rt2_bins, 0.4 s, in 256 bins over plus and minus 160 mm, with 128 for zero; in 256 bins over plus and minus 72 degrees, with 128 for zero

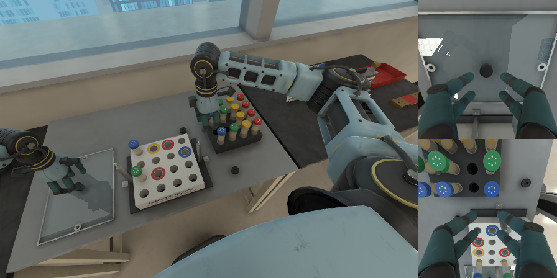R 471 -203 174, 0 0 -100, -99 13 0, 33, tips 18 -24 131, 19 25 131, -19 25 131, -19 -25 131. L 523 270 68, 0 0 -100, 99 -15 0, 43, tips 19 29 131, 19 -30 131, -19 -30 131, -19 30 131. Base. Camera 120 -33 609, 53 -27 -81, -45 -89 0

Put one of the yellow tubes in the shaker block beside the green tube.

0 138 53 116 128 128 128 180 128 128 128 128 128 128 128 128 128 128 128 128 128 128 128 128 128 128 156 128 128 128 128 128 128 128 128 128 128 128 128 128 128 128
